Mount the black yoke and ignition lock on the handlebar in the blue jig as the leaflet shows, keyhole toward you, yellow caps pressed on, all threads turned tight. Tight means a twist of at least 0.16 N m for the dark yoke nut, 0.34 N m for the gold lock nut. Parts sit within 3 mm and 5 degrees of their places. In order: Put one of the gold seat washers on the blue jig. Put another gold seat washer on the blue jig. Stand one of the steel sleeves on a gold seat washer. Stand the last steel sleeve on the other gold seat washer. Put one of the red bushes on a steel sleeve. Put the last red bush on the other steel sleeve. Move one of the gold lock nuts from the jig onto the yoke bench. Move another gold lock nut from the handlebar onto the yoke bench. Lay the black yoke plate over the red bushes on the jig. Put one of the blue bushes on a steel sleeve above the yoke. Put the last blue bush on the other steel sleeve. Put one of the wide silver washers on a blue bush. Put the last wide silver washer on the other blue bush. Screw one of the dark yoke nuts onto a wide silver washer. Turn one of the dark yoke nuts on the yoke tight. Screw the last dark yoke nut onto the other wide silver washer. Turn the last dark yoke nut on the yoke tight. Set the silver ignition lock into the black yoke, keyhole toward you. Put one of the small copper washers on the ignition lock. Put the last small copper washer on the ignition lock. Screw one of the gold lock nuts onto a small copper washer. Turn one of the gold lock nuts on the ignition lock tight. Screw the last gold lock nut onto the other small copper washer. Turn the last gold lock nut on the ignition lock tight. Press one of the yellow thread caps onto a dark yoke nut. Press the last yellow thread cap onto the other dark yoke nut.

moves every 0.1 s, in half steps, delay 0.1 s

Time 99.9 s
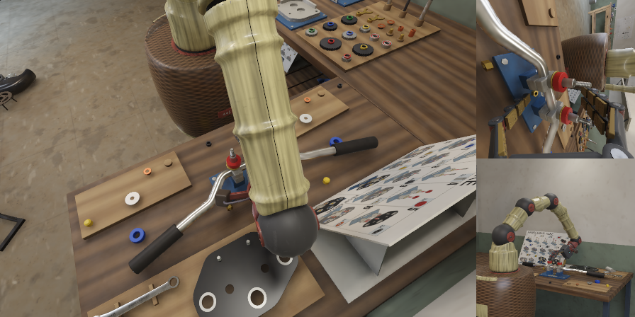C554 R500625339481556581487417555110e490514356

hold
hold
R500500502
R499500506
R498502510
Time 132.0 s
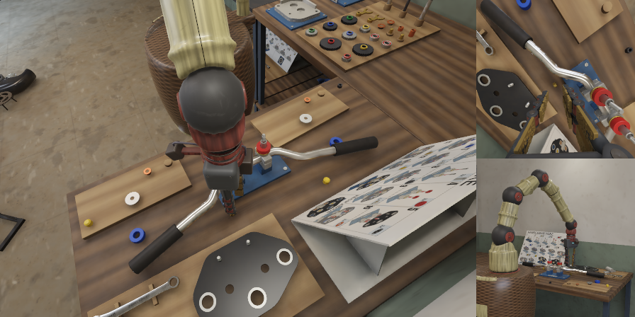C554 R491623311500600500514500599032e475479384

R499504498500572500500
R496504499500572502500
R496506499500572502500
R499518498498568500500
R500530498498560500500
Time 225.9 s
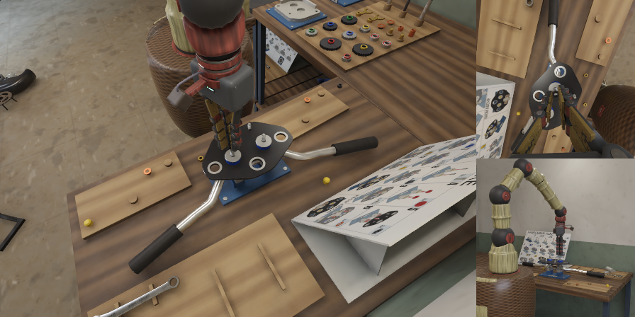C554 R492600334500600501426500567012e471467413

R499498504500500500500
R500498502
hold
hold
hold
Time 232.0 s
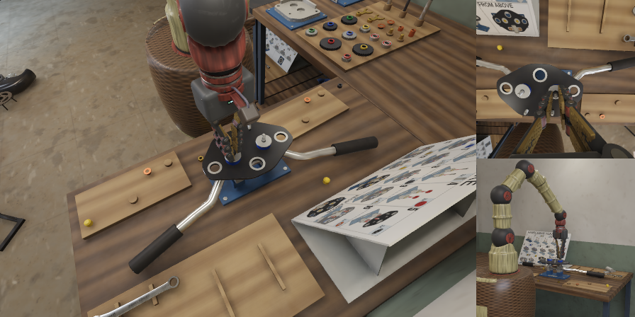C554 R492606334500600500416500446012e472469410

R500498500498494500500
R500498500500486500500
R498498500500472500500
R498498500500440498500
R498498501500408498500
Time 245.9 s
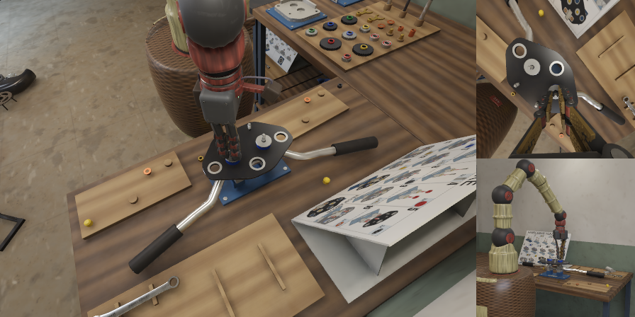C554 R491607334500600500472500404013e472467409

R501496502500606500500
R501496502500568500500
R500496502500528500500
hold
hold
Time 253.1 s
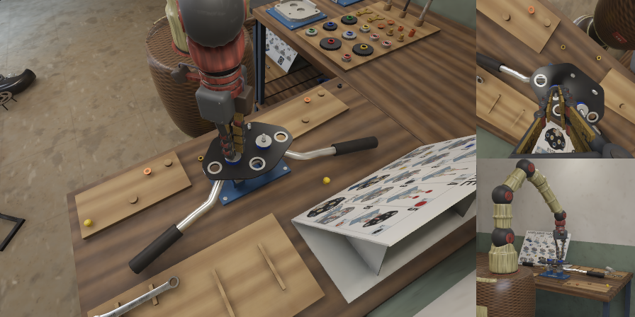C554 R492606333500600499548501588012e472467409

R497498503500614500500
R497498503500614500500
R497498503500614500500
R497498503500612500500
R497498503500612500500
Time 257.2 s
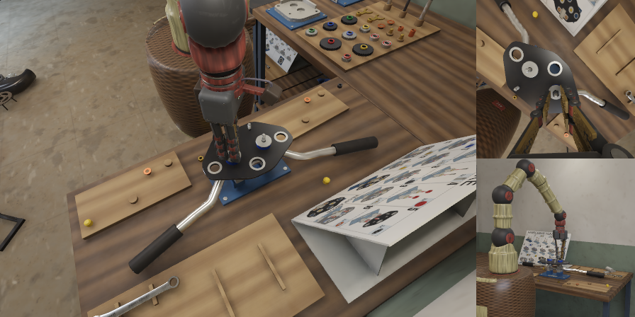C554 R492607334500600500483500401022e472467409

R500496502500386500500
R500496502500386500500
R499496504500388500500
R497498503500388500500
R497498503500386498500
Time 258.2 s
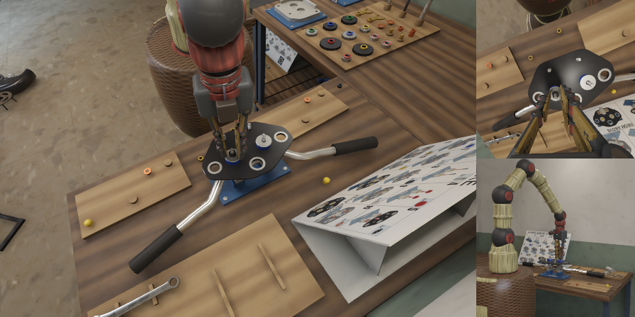C554 R491607334500600500596500528022e472467409

R496498499500386500500
R496498499500386500500
R498498500500386500500
R498496500500386500500
R498496500500388500500
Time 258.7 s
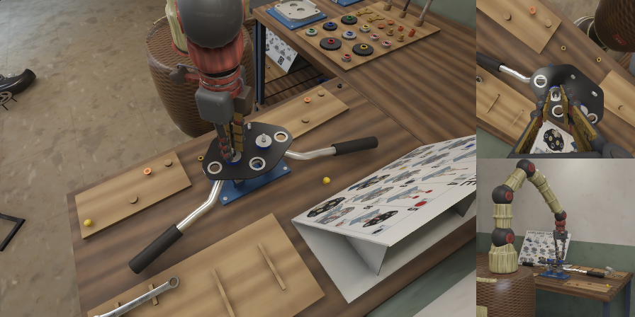C554 R491607334500600500527500596022e472467409

R499498498500388500500
R500498498500386498500
R500498498500386498500
R500496500500386500500
R500496500500394500500
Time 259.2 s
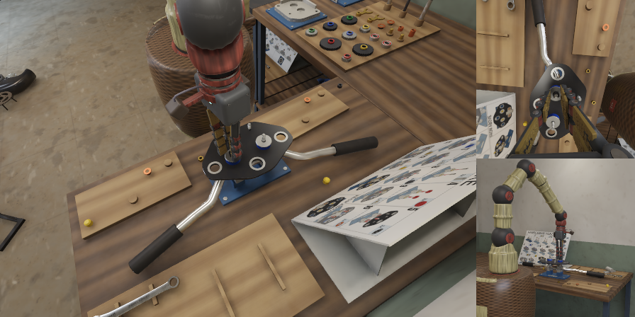C554 R491607333500600500433500574022e472467408

R502496500500432500500
R500498502500474500500
hold
hold
R500496502500502500478
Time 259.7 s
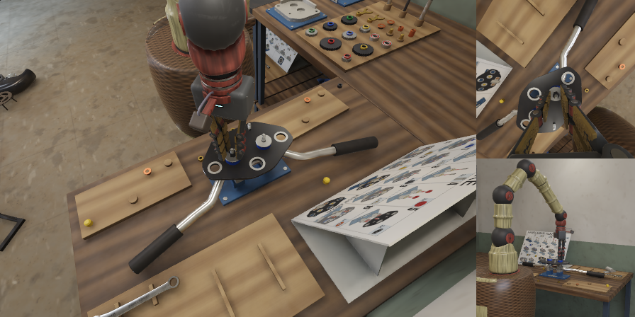C554 R492607333500600500405500533022e472467408

hold
R498498500500504500500
R498498501500506500500
R498498501500514500500
R498496501498528500500
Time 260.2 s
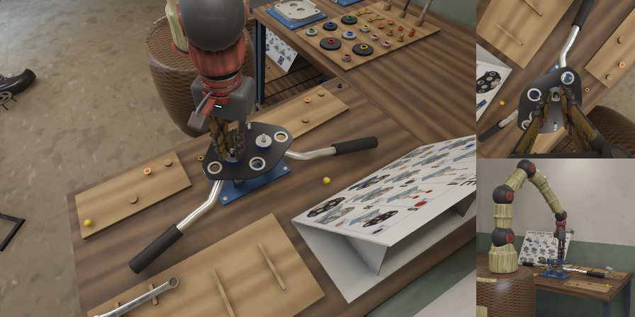C554 R491607333500600501407499536016e472468408

R498496501498560500500
R498496501500588500500
R497496503500604500500
R497496503500608500500
R497496503500610500500
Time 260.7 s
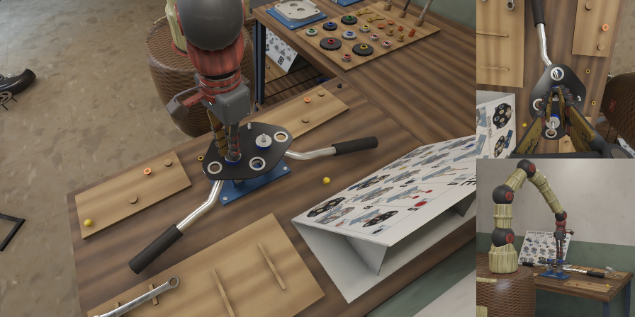C554 R491607333500600500449500586013e472467408

R499496506500608500500
R499496506500608500500
R501496506500608500500
R501496506500608500500
R501496506500608500500
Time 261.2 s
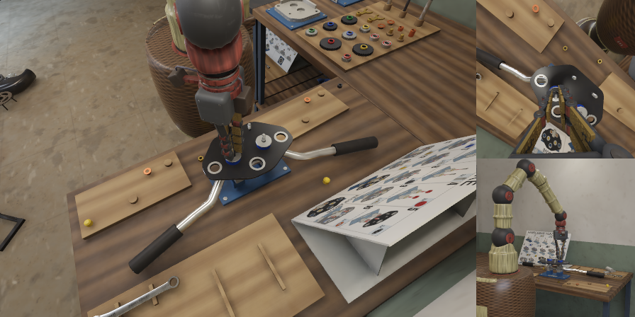C554 R491607334500600500542500591013e472467409

R502496507500608500500
R503496505500608500500
R503496505500608500500
R503496505500610500500
R505496503500610500500
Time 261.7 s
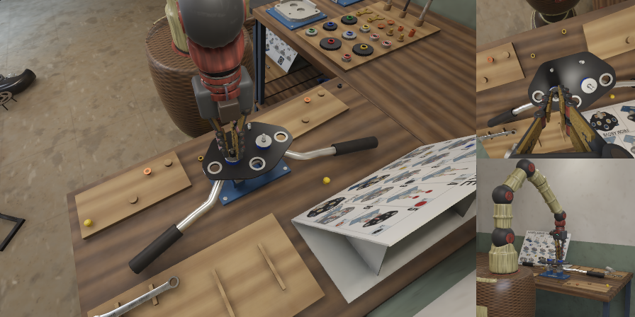C554 R491607334500600500599500517013e472467409

R505496503500608500500
R505496503500608500500
R506496501500608500500
R506496501498608500500
R506496501498600500500
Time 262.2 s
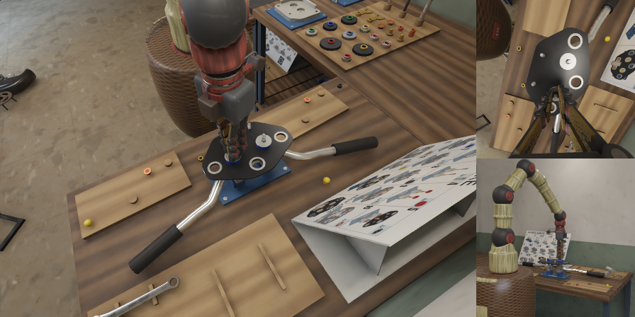C554 R492607334500600500570501428013e472467409

R504496501498566500500
hold
hold
hold
R504496501500506498500
R504496501500512498500
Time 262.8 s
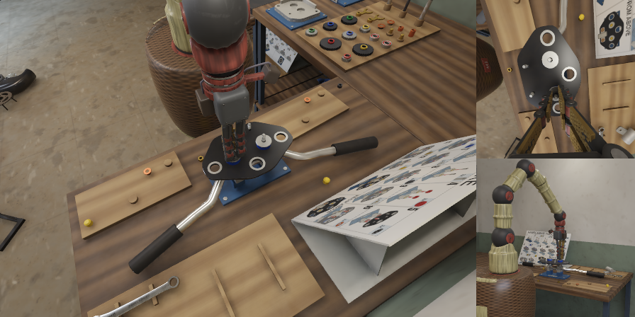C554 R492607334499600500537500407013e472467409

R504496501500520500500
R504496501500524500500
R504496501498528500500
R504496501498528500500
R504496501498528500500
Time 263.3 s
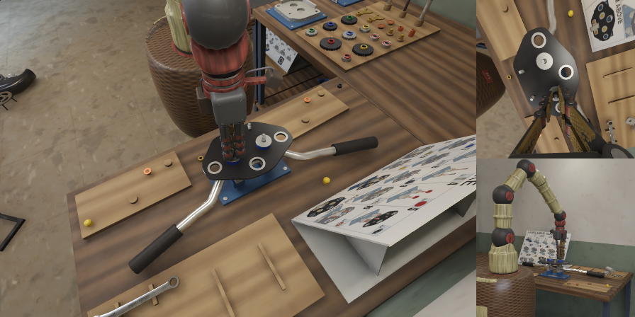C554 R492607334499600500519500402013e472467408

R504496501499526498500
R504496501500526498500
R504496501500528500500
R504496501498528500500
R504496501498528500500
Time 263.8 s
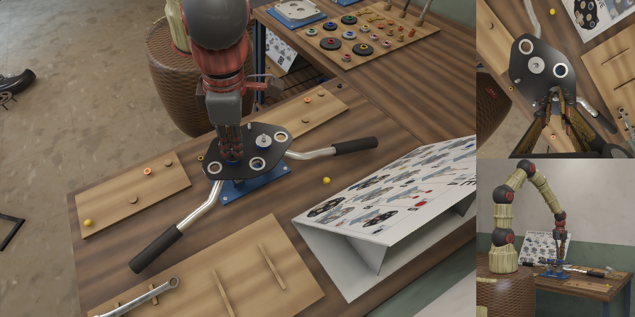C554 R492607334499600500494500400013e473467408

R504496499499528498500
R504496499498526500500
R502496499498526500500
R502496499498528500500
R502496499499528498500
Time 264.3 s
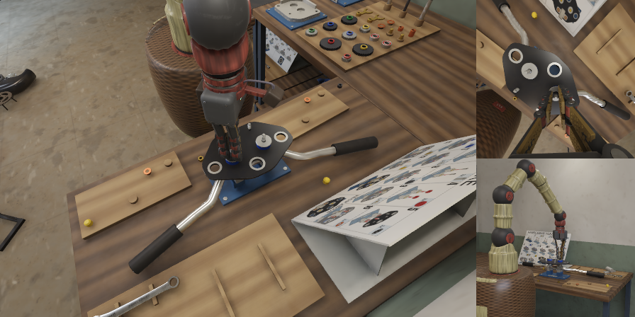C554 R492607333499600500470500405013e473468408

R502496500499528498500
R502496500500530500500
R500496502500494500500
hold
hold
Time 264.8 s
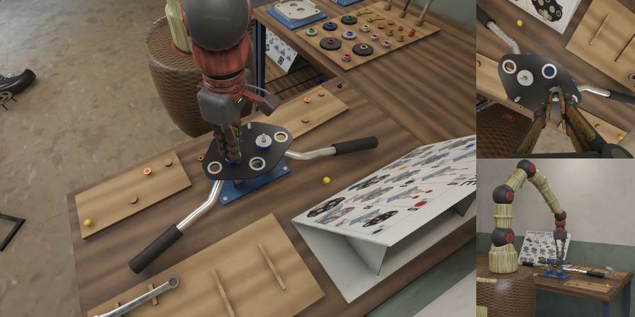C554 R492607333499600501454500411013e473468408

hold
hold
R497496503500498500517
hold
hold
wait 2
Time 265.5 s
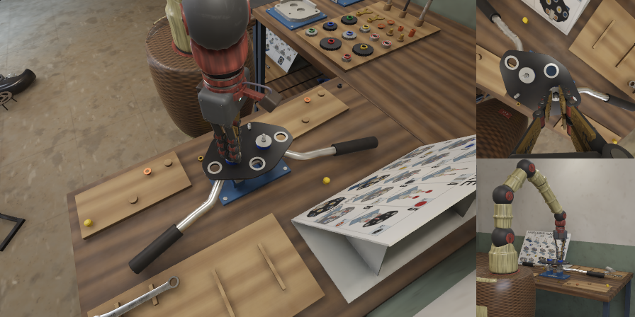C554 R492607333500600500459500409019e472467408

R500498500
hold
hold
hold
hold
R498488501
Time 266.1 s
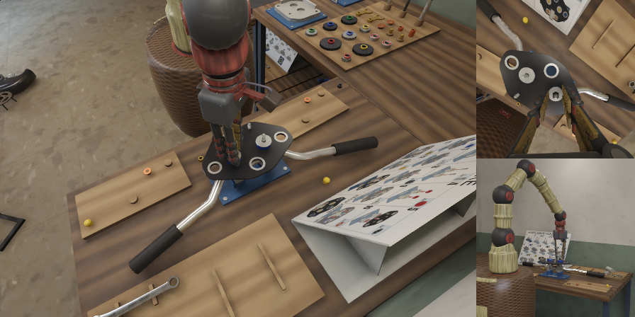C554 R492607333500600500459500409030e472467408

R500462502
R504436507500494500500
R522426528500480500500
R541438551500464500500
R559470568500448500500
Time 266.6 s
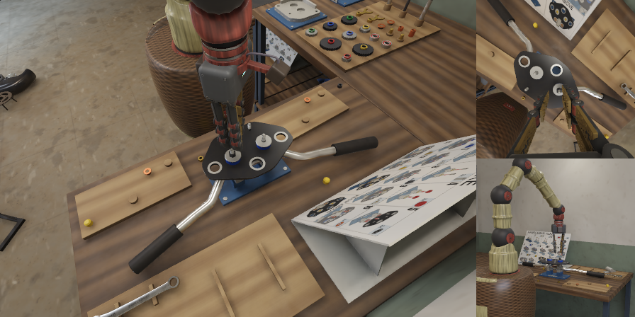C554 R495595337500600500467500405030e471464415

R570500575500440500500
R572522577502438500500
R570528577502440499500
R567534578502440499500
R567534578502440499500
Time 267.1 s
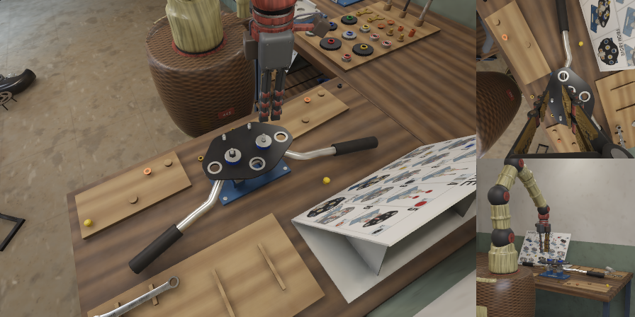C554 R514598355499600499519500402030e474461425

R567534578502440499500
R568534576503440497500
R566536576503440497500
R566536576500440498500
R568534576500440498500
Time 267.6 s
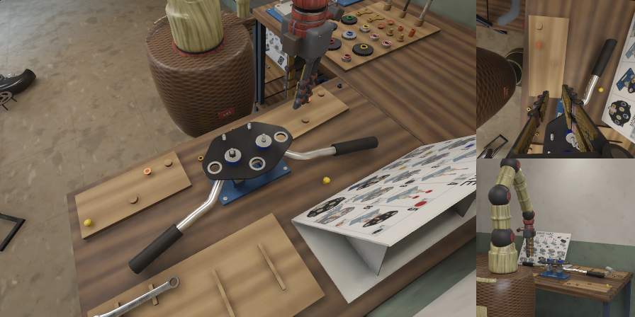C554 R532607375499600499566500425030e481463428

R567534578503440497500
R568534576503440497500
R568534574502440499500
R568534576502440499500
R567536578502440499500
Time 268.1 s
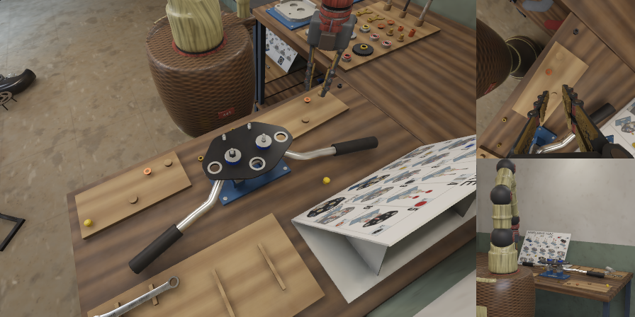C554 R550616394499600499595501470030e492467429

R568534576503440497500
R568534576503440497500
R570534577503440497500
R566536576502442499500
R563536571500444498500
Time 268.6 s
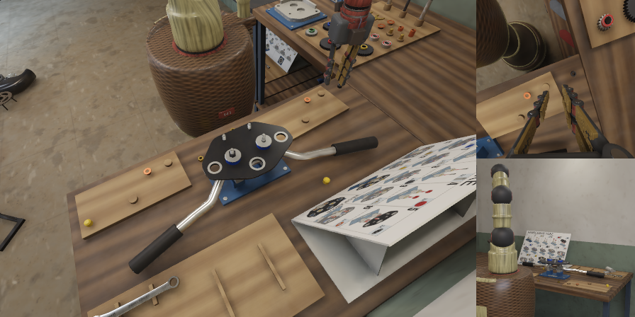C554 R568625413499600500597501523030e506472433

R553536560500452498500
R532534539502470499500
R512528517502486499500
R501516504
hold
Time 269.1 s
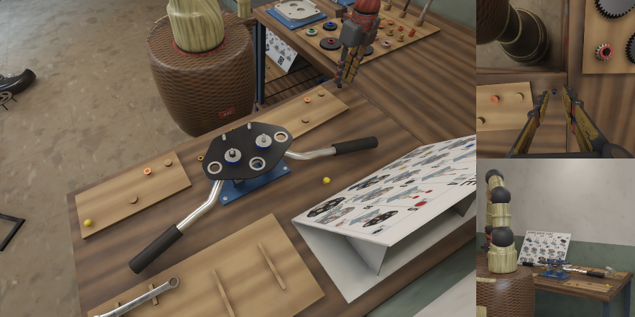C554 R578634424499600500587501550030e518479436

hold
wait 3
R498496500
hold
R496496499
hold
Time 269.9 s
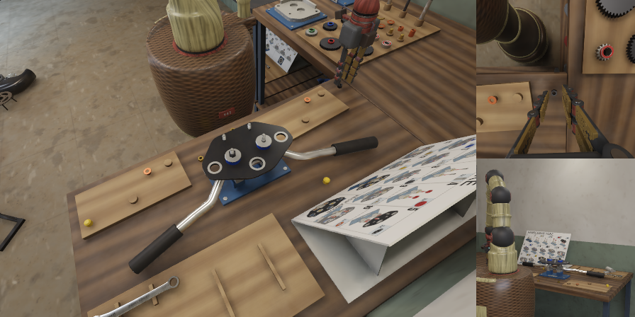C554 R578634424500600500587500550030e519480436

hold
hold
R498498500
R496502499
R495504497
R493506496500502498500
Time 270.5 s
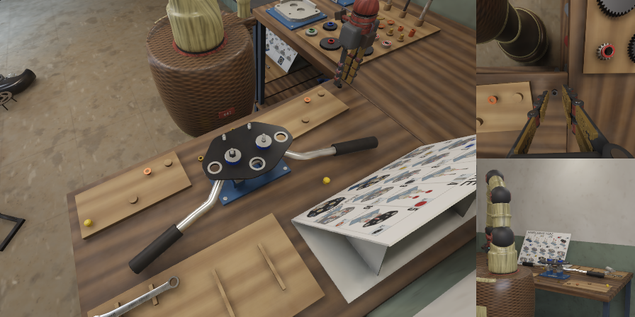C554 R578635423500600500587500550030e519480436

R494506499
R496508501
R498508501
R498508500
R496506499
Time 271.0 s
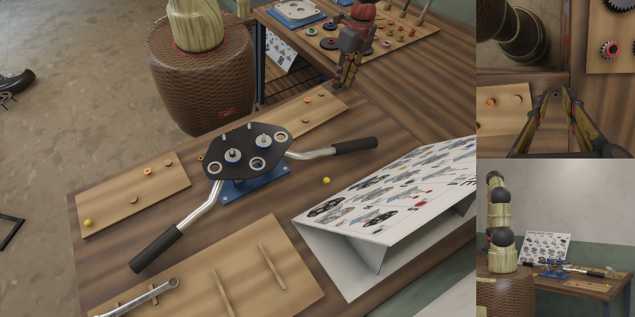C554 R577638423500600500587500549030e520481435

hold
hold
R498496501500500500470
hold
hold
hold
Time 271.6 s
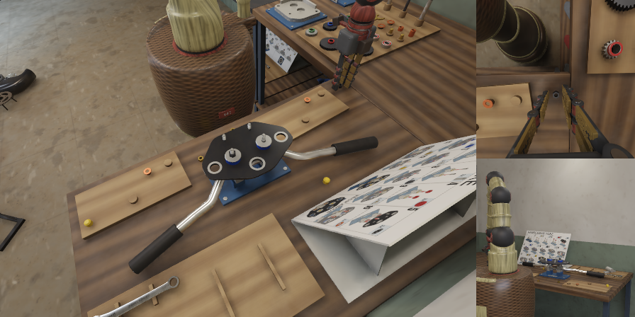C554 R577639423500600500587500549030e521482435

hold
hold
hold
hold
hold
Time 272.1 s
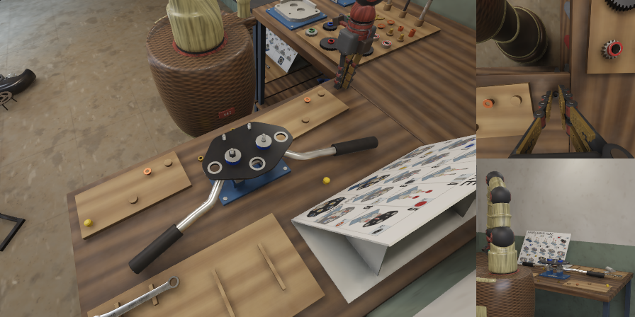C554 R577639423500600500587500549013e521482435

hold
hold
R490482491500492500500
R477460476500482500500
R458448453500466500500
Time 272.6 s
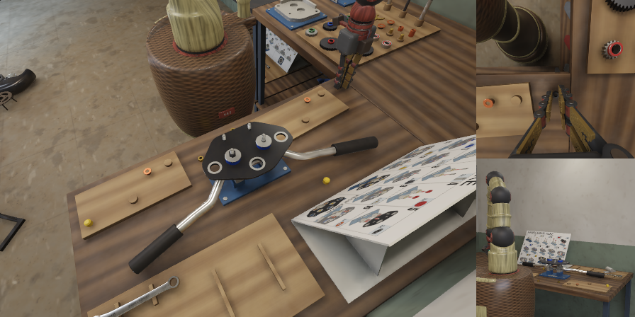C554 R577638422500600500586500551013e520481435

R440452434500450500500
R431458421500442500500
R431458419500440502500
R431458419498440501500
R431458419498438501500
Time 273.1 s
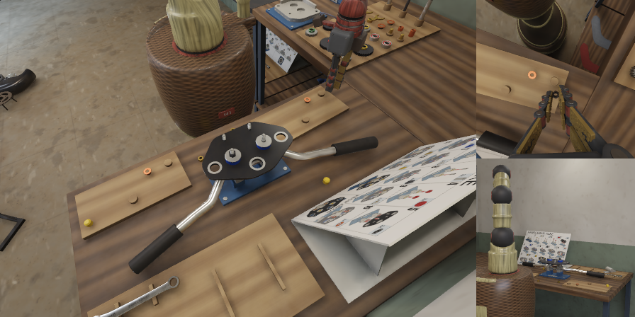C554 R562627406501600501558498581013e505473429

R429458419498438501500
R429458419498440501500
R429458419498440501500
R431458419498440501500
R432458417498438501500
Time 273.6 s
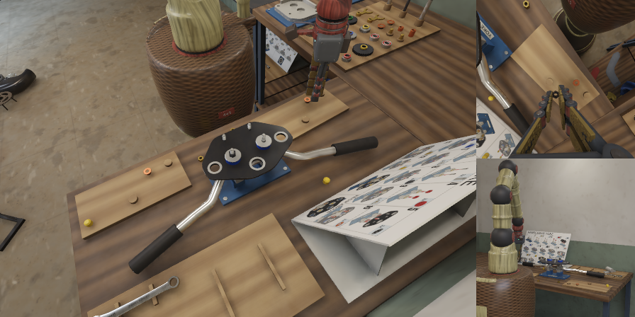C554 R545617385501600501508499600013e491467426

R430460417497438503500
R430458417499440504500
R430458417500440502500
R430458417498440501500
R429458419498438501500
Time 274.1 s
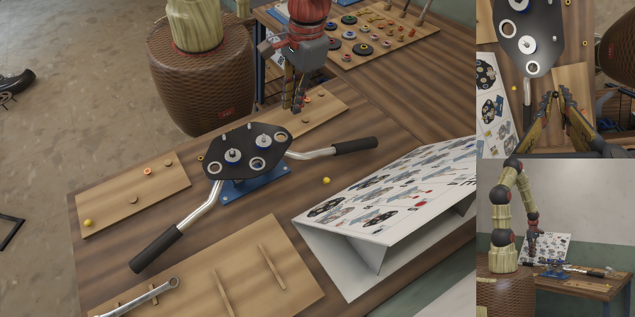C554 R527606364501600501455499589013e481464423

R433460422498440501500
R435464422500444502500
R451482440500458502500
R469504466500474502500
R487514486498488501500
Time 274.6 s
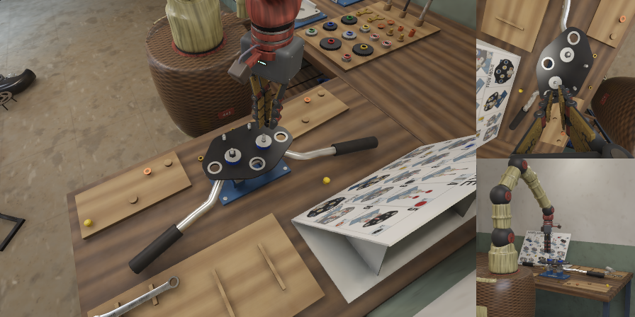C554 R511598345500600501418500558013e476463418

hold
hold
hold
hold
hold
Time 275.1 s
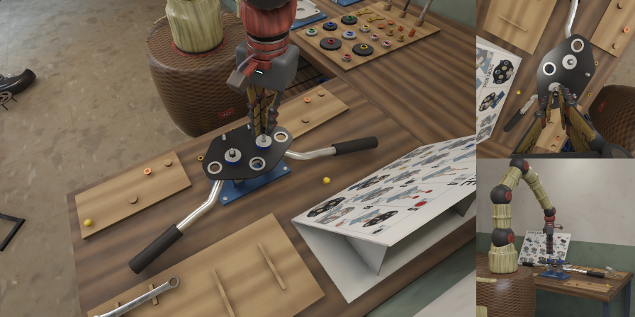C554 R509600343500600500416500553013e476464416

R498500500
R498502500
R498506500
R498508501
R498510501
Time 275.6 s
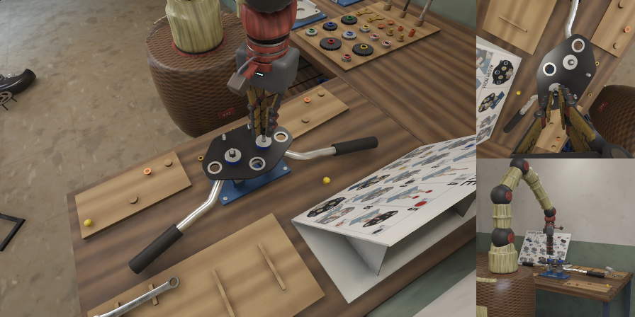C554 R509601343500600500416499554013e477465416

R498508501
R498508501
R498508501
R498510501
R498510501
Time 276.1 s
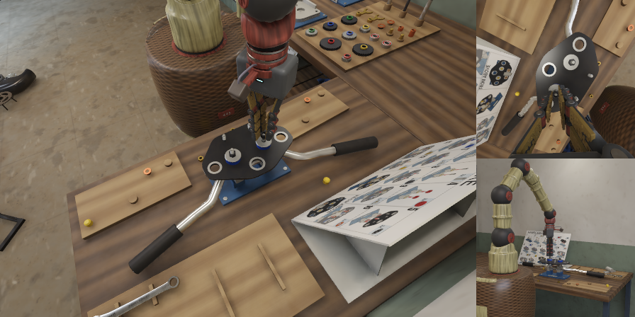C554 R509604343500600500416500554013e477466414

R498508501
R498508501
R498506501
hold
hold
